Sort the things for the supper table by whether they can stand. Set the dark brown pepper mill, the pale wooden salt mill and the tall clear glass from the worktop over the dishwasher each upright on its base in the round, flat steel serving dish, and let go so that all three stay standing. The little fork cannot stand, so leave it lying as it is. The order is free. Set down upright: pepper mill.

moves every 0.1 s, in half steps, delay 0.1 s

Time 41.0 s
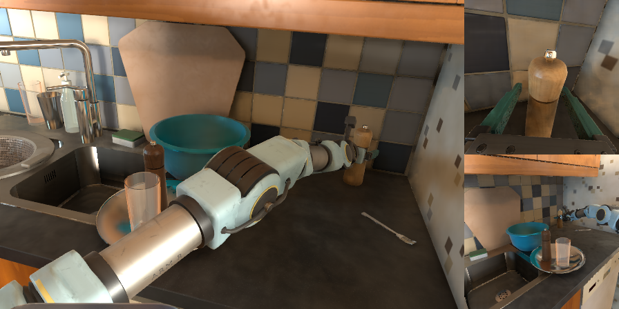C526 R601601478559524577580500439068e507568362

R499498499501500499460
R500498500501500499460
R499498501500500500490
R499498499500500500490
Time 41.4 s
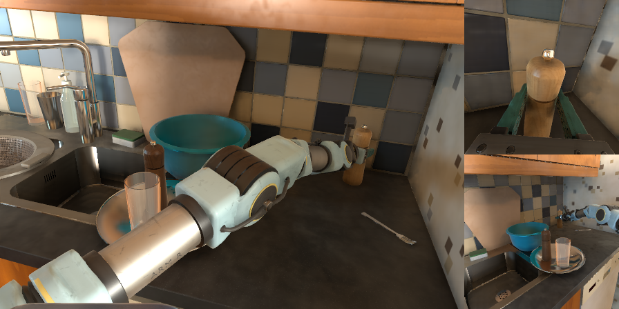C526 R602601478559524577580500439046e507568362

R499496499500500500490
R497486497500498500500
R494470494500494500500
R486450489500490500500
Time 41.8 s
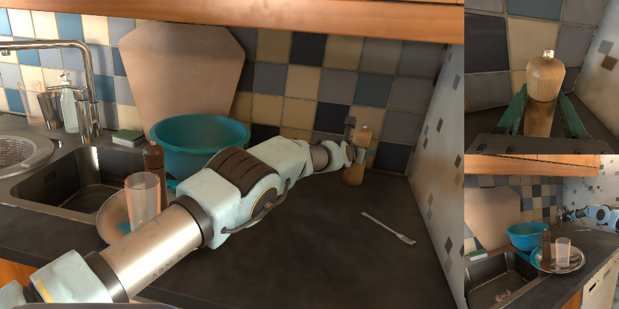C526 R601600478558524577580500440046e507567361

R473438485501486501500
R447440474501482501500
R423450462500480500500
R406464453500478500500
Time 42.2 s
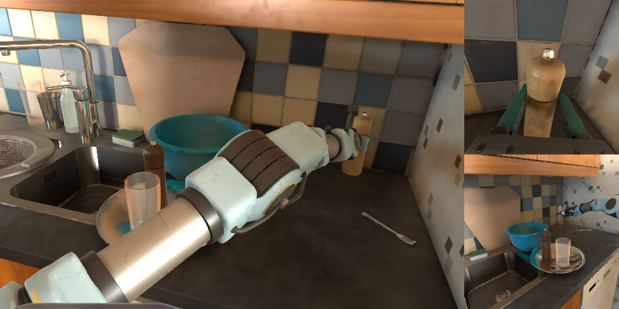C526 R596589475551524583585500448046e511554352

R400478451499478501500e488406435
R397486454499478501500e489422434
R396490455499478501500
R396492452500478500500
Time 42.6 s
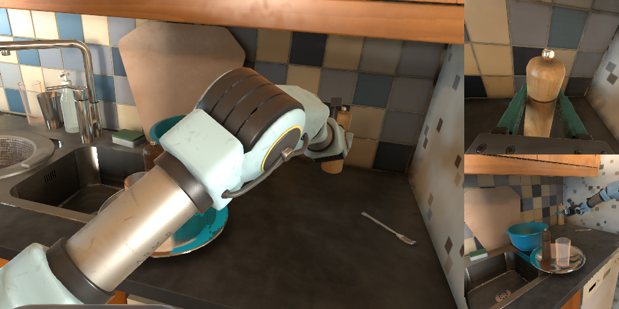C526 R575584465538524589592500461046e507532339

R396492452500476500500
R397492454500476503500
R396490452500478503500
R396492452500478500500
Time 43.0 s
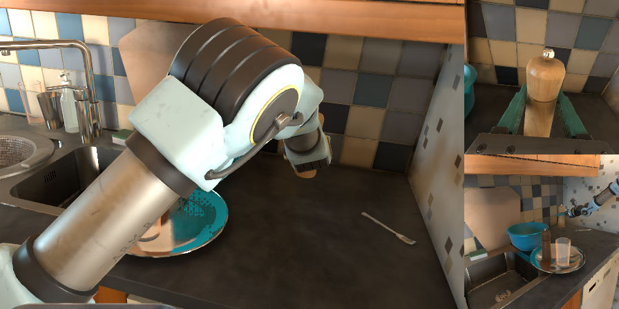C526 R553582455523524594597500477046e502520328

R397492454500478500500e477464455
R397496454499476501500e478468459
R397496454499476501500e473468465
R397498454500478500500e471470469
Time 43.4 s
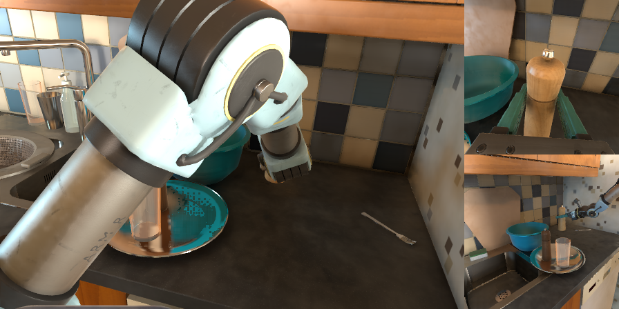C526 R531581445507524597600500492046e496511319

R396502452501478501500e470472474
R395504454501478501500e471474478
R396508455500476500500
R397512456500476500500
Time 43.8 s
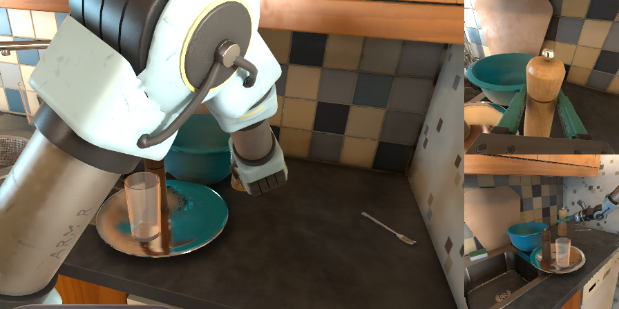C526 R509582434492524597600500508046e490504313

R399516458499478501500
R406522459499480501500
R417530465500480500500
R443540475501482501500
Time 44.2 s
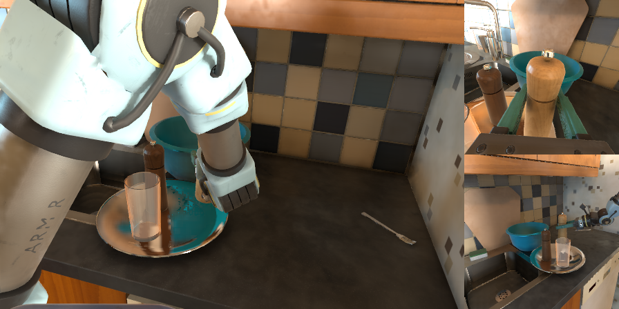C526 R488586425477525594597500524046e484501310

R467546485501486501500
R486542492500490500500
R494530497
R500514500500498500500
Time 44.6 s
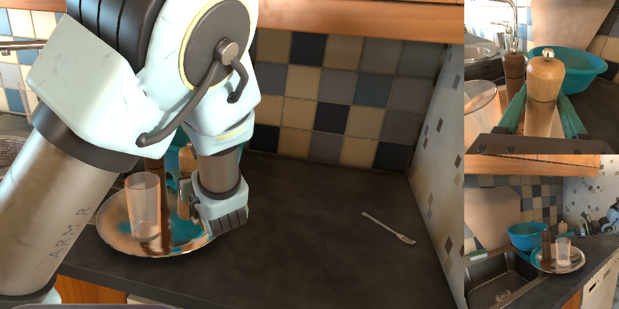C526 R479595421467524591594500534046e491505313

hold
hold
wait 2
R499498499
R499502499
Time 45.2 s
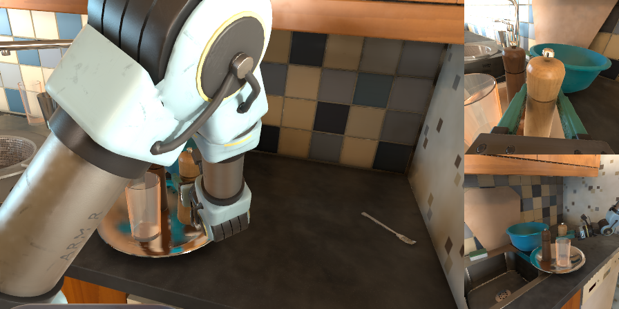C526 R479597421466524591594500535046e493507314

R499506499
R500508500
R500508500
R501506499
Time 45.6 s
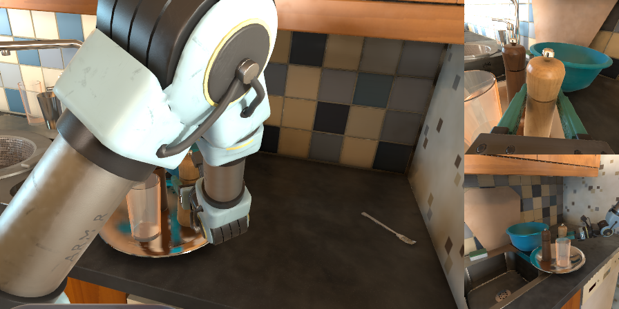C526 R479598421466524591594500535046e494508315

R500504497
R499504499
R499504499
R500504500
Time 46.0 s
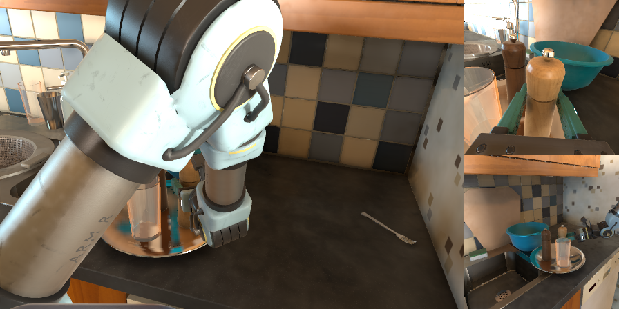C526 R479600421466524591594500535046e495509316

R500498500
hold
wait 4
R499498499500500500522
hold
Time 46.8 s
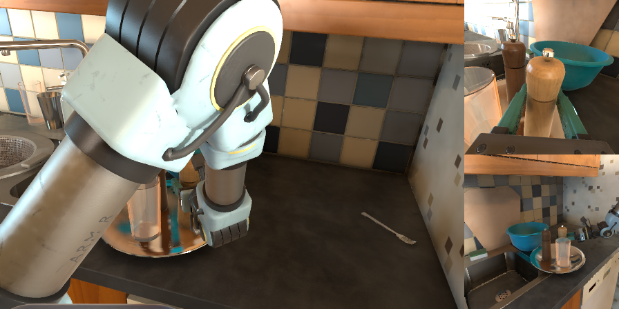C526 R479600421466524591594500535046e495509316

hold
R501500499
hold
hold
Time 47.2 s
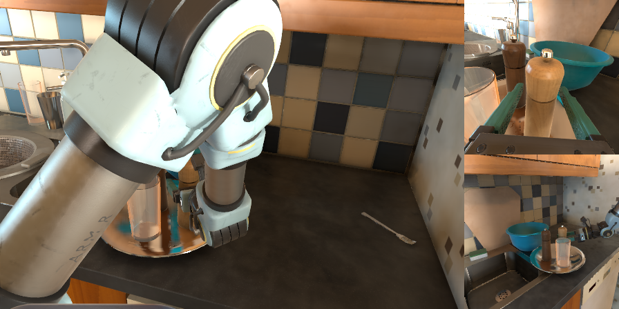C526 R479600421466524591594500535068e495509316

R501496496497500500500
R505492483493500499500
R512486464487500496500
R520478445482500493500
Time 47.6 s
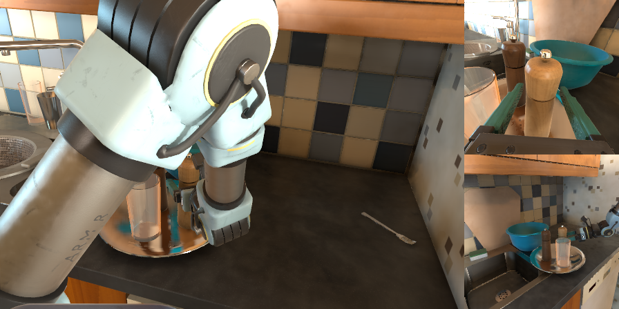C526 R480599420466526590594500535068e493507314

R526468430476500490500
R528456422472500489500
R528446422469500489512
R524440432470500491500
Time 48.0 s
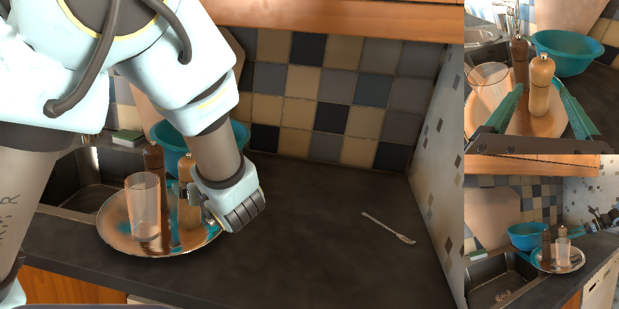C526 R485593406469543585594500535068e475495304

R520440445473500491500
R516444457477500492500
R512452467482498493500
R508464477486498495500
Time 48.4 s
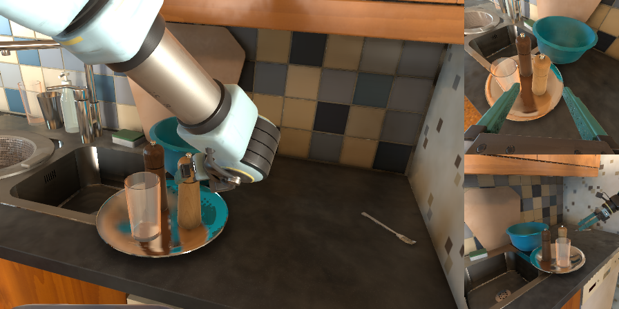C526 R490581393473561574594500535080e453489298

R505478486491500497500
hold
R501496499
R500498500
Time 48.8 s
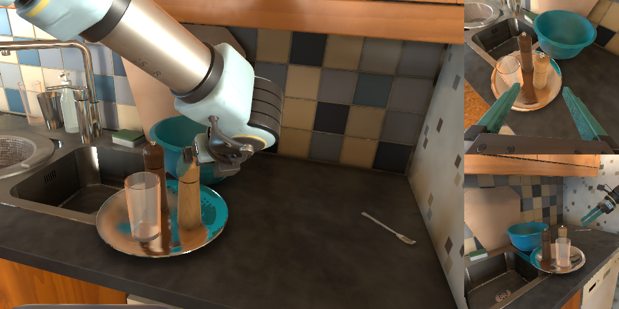C526 R491575390474567569594500535080e447488297

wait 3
R501500501
hold
hold
R499498501
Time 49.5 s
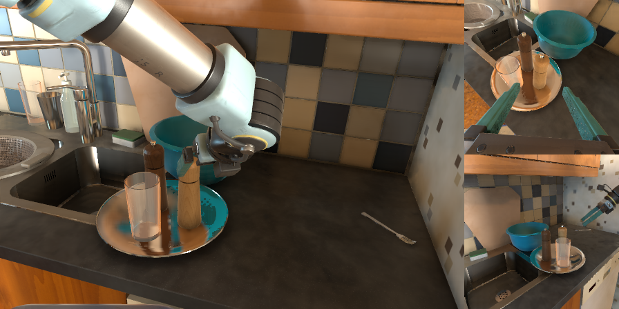C526 R491576390474567570594500535080e447488297

hold
hold
hold
hold
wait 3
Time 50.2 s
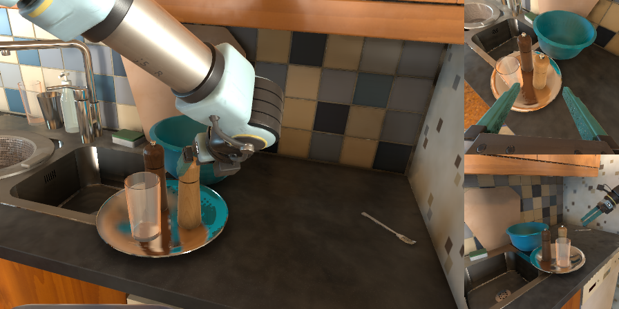C526 R491575390474567570594500535080e447488297

hold
hold
hold
hold
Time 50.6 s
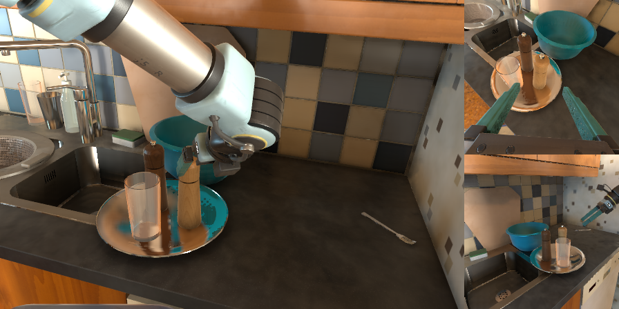C526 R491575390474567570594500535080e447488297

hold
hold
hold
hold
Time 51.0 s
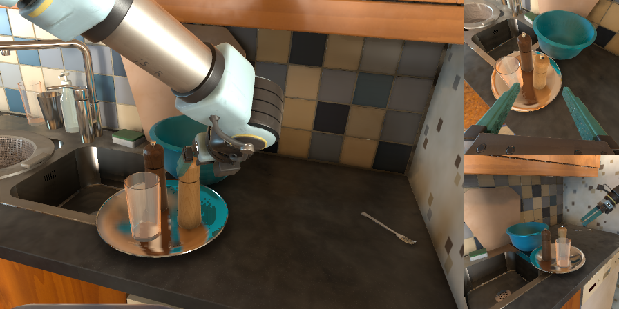C526 R491575390474567570594500535080e447488297

done
